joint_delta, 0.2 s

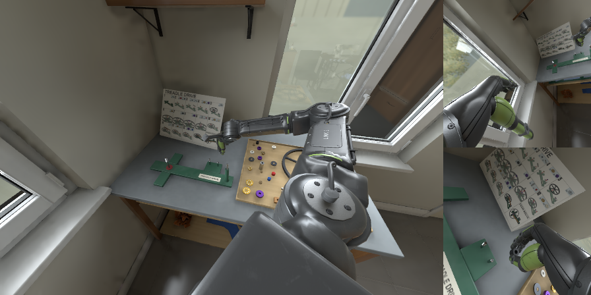R joints 88 83 -108 109 44 -57 77, 445 -473 95, -1 -2 -100, 84 -54 0, 9, tips 15 33 124, 23 57 125, 6 57 125, -10 43 56, -22 42 51. L joints 117 84 -32 130 -54 103 -142, 205 270 500, 24 -11 -97, -87 43 -26, 96, tips 15 12 123, 21 -106 124, 4 -106 125, -13 -107 122, -28 -104 102. Torso joints 399. Base. Head -48 42. Camera 76 -63 615, 50 -55 -67, -74 -67 0

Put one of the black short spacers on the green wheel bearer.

R522460474513495499517491t500511497i499496498m500494497r500500500l500500500 L496508500505502493496500 T503
